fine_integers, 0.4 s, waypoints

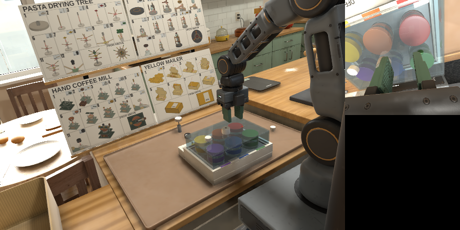R 412 9 163, 1 1 -100, -12 -99 -1, 36. Base. Camera -220 528 552, 83 -38 -41, -46 -88 -13
41244,902,16291,-31290,1829,-104,3585,0,0,0

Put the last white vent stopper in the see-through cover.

42693,-13399,15666,-31119,4069,-43,3585,-4,1,-1
